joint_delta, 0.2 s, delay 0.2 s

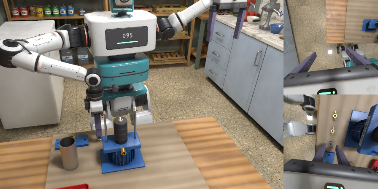R joints 98 52 -117 129 -99 71 -4, 336 -201 69, 0 0 -100, 99 -14 0, 42. L joints 155 54 -123 90 -54 113 -147, 380 347 448, 0 0 -100, 0 -100 0, 128. Torso joints 341. Base. Camera 1165 -334 732, -80 32 -50, 36 93 2

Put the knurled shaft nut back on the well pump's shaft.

R461480464474445456514500 L501500500500500501500500
